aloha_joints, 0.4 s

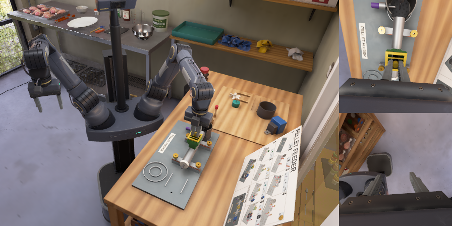R joints -32 -13 -24 89 -26 105 2, 301 -340 249, 0 0 -100, 0 -100 0, 70. L joints -14 29 -11 65 -14 89 140, 528 241 157, -1 -1 -100, 70 71 -1, 13. Torso joints 586. Base. Camera 1243 -167 910, -73 28 -62, 32 94 5
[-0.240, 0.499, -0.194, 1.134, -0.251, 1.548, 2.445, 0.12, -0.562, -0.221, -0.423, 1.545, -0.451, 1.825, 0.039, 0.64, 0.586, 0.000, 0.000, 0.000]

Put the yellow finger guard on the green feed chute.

[-0.236, 0.501, -0.195, 1.151, -0.249, 1.527, 2.446, 0.00, -0.562, -0.220, -0.423, 1.545, -0.451, 1.825, 0.038, 0.64, 0.586, 0.000, 0.000, 0.000]
